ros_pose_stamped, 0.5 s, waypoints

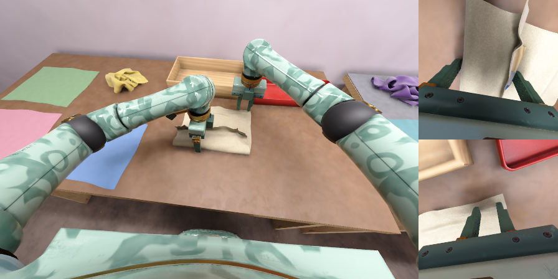R 618 -110 34, -1 -1 -100, -12 -99 1, 31. L 476 55 15, 0 1 -100, 100 -7 0, 99. Base. Camera 169 4 481, 54 3 -84, 6 -100 0
right_pose: {position: {x: 0.6181, y: -0.1096, z: 0.0341}, orientation: {x: 0.998, y: -0.059, z: -0.003, w: 0.005}}
right_gripper: {position: 0.0309}
left_pose: {position: {x: 0.4760, y: 0.0552, z: 0.0150}, orientation: {x: -0.732, y: -0.681, z: -0.003, w: 0.006}}
left_gripper: {position: 0.0988}
base: {forward: 0.0000, left: 0.0000, turn_left: 0.000}

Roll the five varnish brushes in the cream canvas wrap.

right_pose: {position: {x: 0.6180, y: -0.1096, z: 0.0341}, orientation: {x: 0.998, y: -0.059, z: -0.003, w: 0.005}}
left_pose: {position: {x: 0.4728, y: 0.0553, z: 0.0151}, orientation: {x: -0.732, y: -0.681, z: -0.002, w: 0.006}}
left_gripper: {position: 0.0914}
base: {forward: 0.0001, left: -0.0001, turn_left: 0.000}
